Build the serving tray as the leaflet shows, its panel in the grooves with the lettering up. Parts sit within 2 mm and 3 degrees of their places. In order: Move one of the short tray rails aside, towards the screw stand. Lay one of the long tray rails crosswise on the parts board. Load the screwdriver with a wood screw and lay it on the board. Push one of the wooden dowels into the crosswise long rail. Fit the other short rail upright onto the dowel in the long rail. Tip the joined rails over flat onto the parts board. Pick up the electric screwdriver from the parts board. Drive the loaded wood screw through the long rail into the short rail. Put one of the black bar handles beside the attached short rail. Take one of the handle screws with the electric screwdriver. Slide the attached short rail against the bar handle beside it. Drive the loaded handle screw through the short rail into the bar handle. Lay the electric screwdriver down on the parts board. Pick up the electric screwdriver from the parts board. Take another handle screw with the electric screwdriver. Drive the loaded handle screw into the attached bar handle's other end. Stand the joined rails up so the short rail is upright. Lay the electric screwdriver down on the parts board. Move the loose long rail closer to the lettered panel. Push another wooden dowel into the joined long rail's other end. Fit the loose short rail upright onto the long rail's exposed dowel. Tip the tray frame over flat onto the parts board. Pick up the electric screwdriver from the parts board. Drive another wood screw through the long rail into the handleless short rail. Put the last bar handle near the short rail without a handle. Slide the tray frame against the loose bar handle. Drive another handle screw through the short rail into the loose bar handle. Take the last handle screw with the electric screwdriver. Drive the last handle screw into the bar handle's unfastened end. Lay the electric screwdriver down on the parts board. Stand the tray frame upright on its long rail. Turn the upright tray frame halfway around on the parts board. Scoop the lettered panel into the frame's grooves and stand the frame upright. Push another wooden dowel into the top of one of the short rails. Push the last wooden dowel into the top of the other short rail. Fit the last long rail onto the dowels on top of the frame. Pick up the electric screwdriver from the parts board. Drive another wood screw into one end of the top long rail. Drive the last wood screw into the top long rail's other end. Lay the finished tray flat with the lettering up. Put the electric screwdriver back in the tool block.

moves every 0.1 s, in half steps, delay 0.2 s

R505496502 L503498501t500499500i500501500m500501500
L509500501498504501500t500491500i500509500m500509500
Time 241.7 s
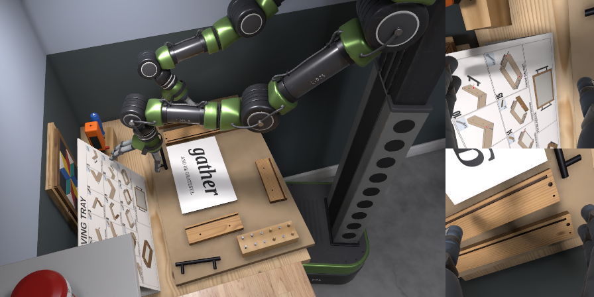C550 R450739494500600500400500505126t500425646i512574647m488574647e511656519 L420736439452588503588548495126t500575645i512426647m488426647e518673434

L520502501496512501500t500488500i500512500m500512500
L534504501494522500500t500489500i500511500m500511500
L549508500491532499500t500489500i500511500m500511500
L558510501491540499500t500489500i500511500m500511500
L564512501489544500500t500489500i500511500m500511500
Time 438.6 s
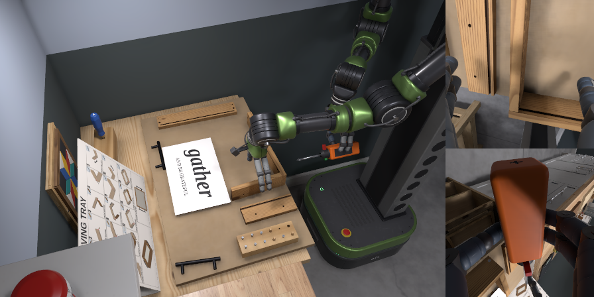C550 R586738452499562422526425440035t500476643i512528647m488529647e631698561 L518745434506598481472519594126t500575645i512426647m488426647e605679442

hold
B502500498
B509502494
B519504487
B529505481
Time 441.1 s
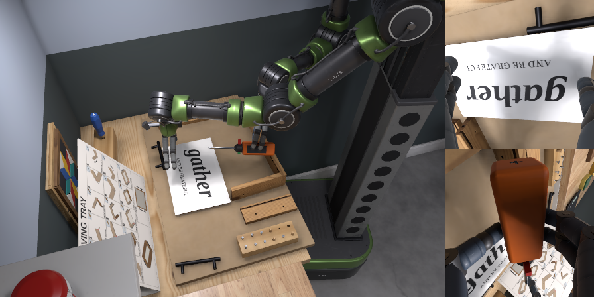C550 R517738456478562425509425435035t500476643i512528647m488529647e590698548 L446745457500598481499519598126t500575646i512426647m488426647e532679441

L530510404503496501500t500489499i500511499m500511499
L532512389503496501500t500489500i500511500m500511500
L534514380502494499500t500489500i500511500m500511500
L534516375502494499500t500488500i500512500m500512500
L533516373t500489499i500512499m500511499
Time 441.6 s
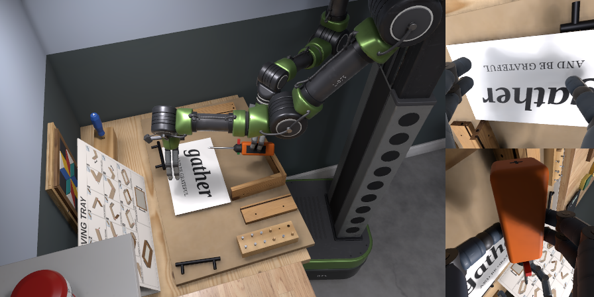C550 R517737456477562425510425435035t500476643i512528647m488529647e590698549 L451747440500598482497518598097t500558646i512443647m488443647e538684433

R503498501 L535516373502496499500t500489494i500512494m500512494
L536516375502496499500t500488489i500512489m500512489
L536516375502494499500t500487485i500513485m500513485
L536516375500494500500t500488489i500511489m500511489
L536514375500494500500t500489494i500510494m500510494
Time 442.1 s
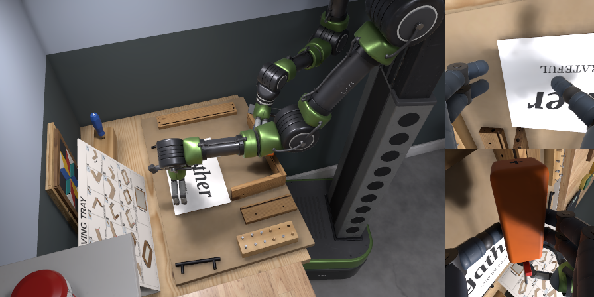C550 R517738455478562425509425435035t500476643i512528647m488529647e590698549 L458751411501599484493516598055t500537636i512465637m488465637e543686423

L533514373501494502500t500490498i500510498m500510498
L533514373t500494499i500505499m500505499
L534514375502496499500t500494500i500505500m500505500
L533514384502496499500t500497499i500502500m500502500
L531512396t500490495i500508497m500508497
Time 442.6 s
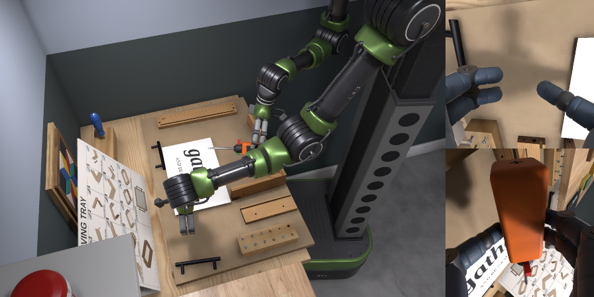C550 R517738455478562425509425435035t500476643i512528647m488529647e590698549 L465755385501599485489515598030t500524630i512477630m488477630e543684413

L525510417500496500500t500497498i500502499m500502499
L520506438t500490495i500507497m500508497
L513502464t500503503i500499502m500499502
L507498483
Lm500497502
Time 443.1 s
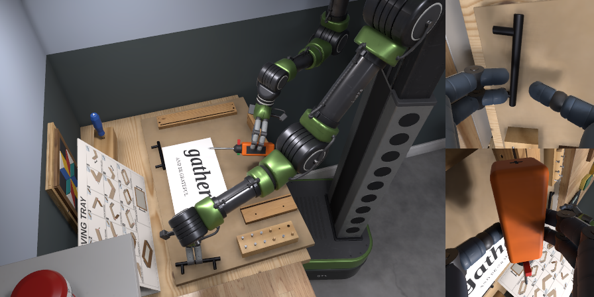C550 R517738455478562425509425435035t500476643i512528647m488529647e590698549 L470757368502599487487514598016t500515626i512483628m488483629e542680404

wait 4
L503496503
hold
hold
hold
Rt500534482m500468488 L504512505
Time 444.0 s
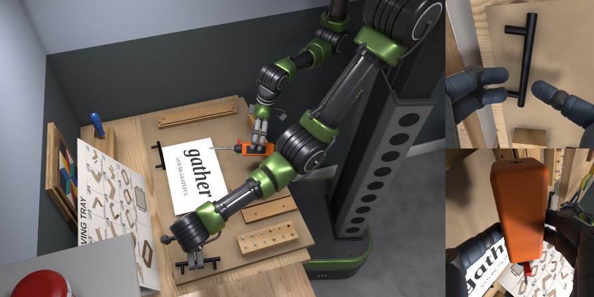C550 R517738455478562425509425435035t500476643i512528647m488529647e590698549 L470757367502599486487514598023t500520630i512481631m488481631e542680404

L505530507
L505544507501498502500
L504546505
L503542503
L503532503
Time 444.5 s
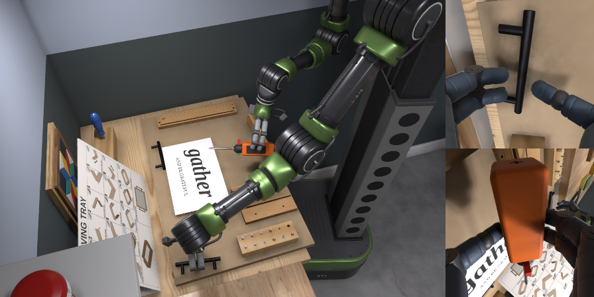C550 R517738455478562425509425435035t500476643i512528647m488529647e590698549 L470763368502599487486514598023t500520630i512481631m488481631e541679403

L503518503
L503508503
hold
hold
hold
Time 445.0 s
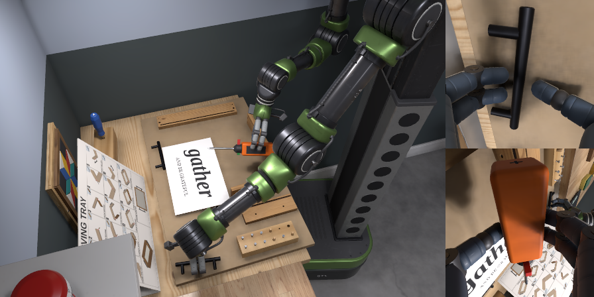C550 R517738455478562425509425435035t500476643i512528647m488529647e590698549 L470768368502599487486514598023t500520630i512481631m488481631e539678402

hold
L503502501
L503508501
L502514499
L502514499t500496501i500504500m500504500
Lt500497501i500505500m500505500
R500498500 Li500505500m500505500
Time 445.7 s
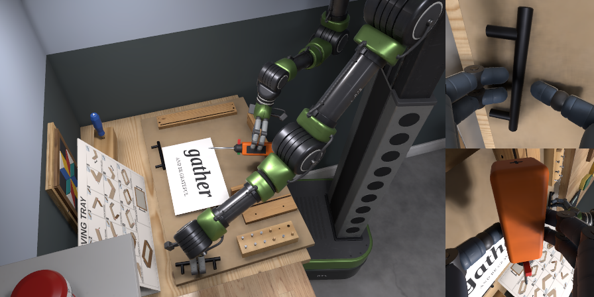C550 R517737456477562425510425435035t500476643i512528647m488529647e590698549 L470768368501599487486513598019t500518628i512482631m488482631e538676401

Lt500497502i500501500m500502500
Li500499500m500499500
Lt500497502
L505510496t500497502
hold
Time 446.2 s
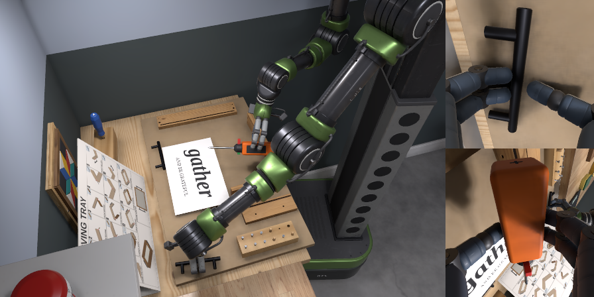C550 R517738456477562425510425435035t500476643i512528647m488529647e590698548 L470768368501599487486513598015t500515628i512483631m488483631e538676401

Lt500497502
Lt500497502
Lt500497502
Lt500497502
Lt500497502
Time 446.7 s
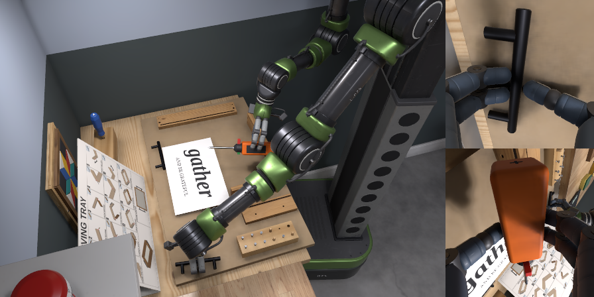C550 R517738456477562425509425435035t500476643i512528647m488529647e590698548 L470769368501599487486513598011t500511628i512483631m488483631e538676401

Lt500497502
Lt500499500i500503499m500503499
L507510495t500491494i500510495m500510495
L507512495t500484487i500516491m500516491
Lt500483486i500516491m500516491
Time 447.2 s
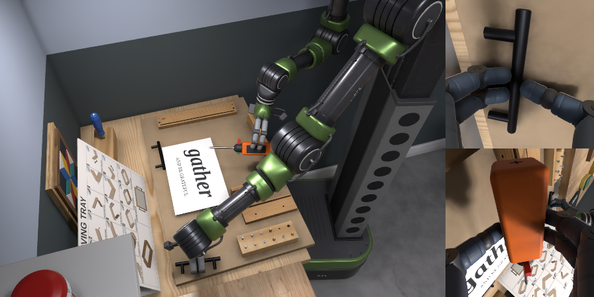C550 R517738456477562425509425435035t500476643i512528647m488529647e590698548 L470769368501599487486513598007t500509627i512485630m488485630e538676401

L506510498
Lt500484489
L506510498
hold
L507512495
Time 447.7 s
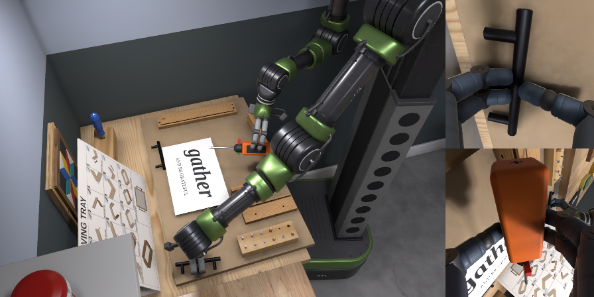C550 R517737456477562425510425435035t500476643i512528647m488529647e590698549 L470769368501599486486514598004t500507625i512486629m488486629e537676401

hold
hold
hold
hold
hold
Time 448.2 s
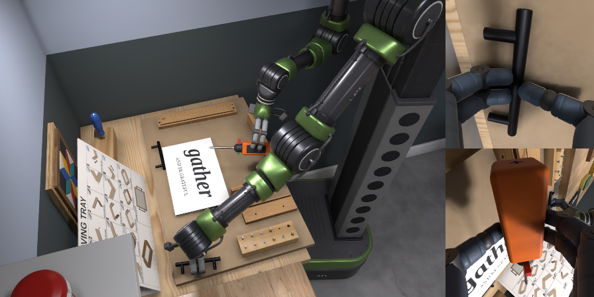C550 R517737456477562425510425435035t500476643i512528647m488529647e590698548 L470769368501599486486514598004t500507625i512486629m488486628e537675401

L506512498
hold
hold
hold
hold
